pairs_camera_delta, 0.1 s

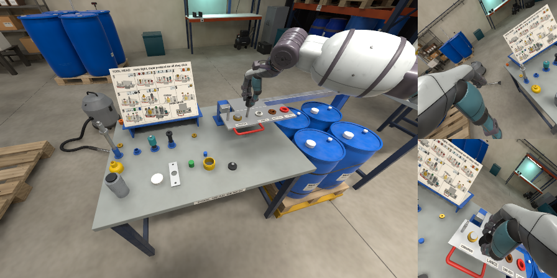R 182 -176 686, 0 73 69, -27 -66 70, 24, tips 21 36 153, 34 80 155, 9 81 154. L -648 -31 341, 0 72 70, 25 67 -69, 119, tips 21 14 152, 30 -130 154, 6 -130 154. Base. Head -14 44. Camera 647, 0 -72 -69

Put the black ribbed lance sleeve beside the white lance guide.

R: position x=+41 y=-30 z=+23 rotation rx=+0.3 ry=+0.1 rz=+0.1 grip=-15 thumb thumb_x=+1 thumb_y=+15 thumb_z=-4 index index_x=-1 index_y=-8 index_z=-2 middle middle_x=+0 middle_y=-8 middle_z=-3 | L: position x=+0 y=-1 z=-1 rotation rx=+0.1 ry=-0.1 rz=+0.0 thumb thumb_x=+0 thumb_y=+0 thumb_z=+0 | base forward=+0 left=+0 turn_left=+0.0
